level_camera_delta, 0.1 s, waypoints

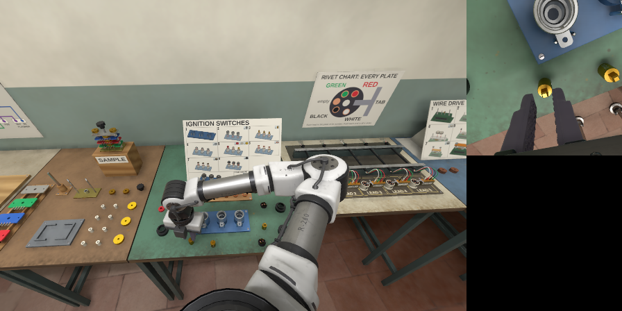R -149 631 304, 0 100 0, 99 0 -14, 19. Base. Camera 684, 0 66 75, 100 0 0

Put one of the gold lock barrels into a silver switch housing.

R501515501500491500500 B500500500
